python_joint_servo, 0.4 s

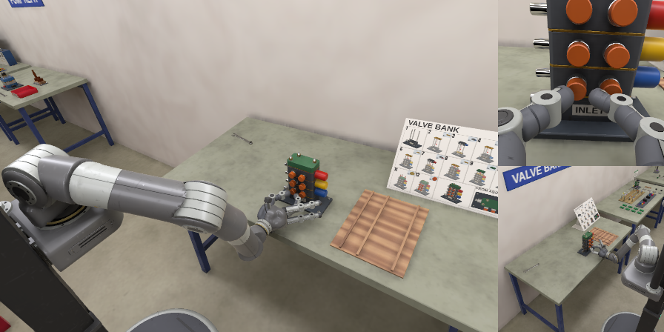R joints 67 96 27 88 -43 -78 97, 677 -283 69, 100 1 0, 1 -100 0, 15, tips 0 -20 176, 30 123 158, 0 19 178, -30 125 157. Torso joints 935. Base. Camera -47 -756 860, 60 55 -59, 61 -79 -12
arm.servo_j([1.162, 1.673, 0.479, 1.543, -0.756, -1.370, 1.697])
arm.gripper.move(0.015)
arm.move_thumb(0.000, -0.020, 0.176)
arm.move_index(0.030, 0.123, 0.158)
arm.move_middle(0.000, 0.019, 0.178)
arm.move_ring(-0.030, 0.125, 0.157)
torso.move(0.935)
base.move(0.000, 0.000, 0.000)

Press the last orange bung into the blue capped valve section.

arm.servo_j([1.262, 1.605, 0.447, 1.709, -0.776, -1.425, 1.664])
arm.gripper.move(0.070)
arm.move_thumb(0.000, -0.049, 0.176)
arm.move_index(0.030, 0.124, 0.157)
arm.move_middle(0.000, 0.046, 0.178)
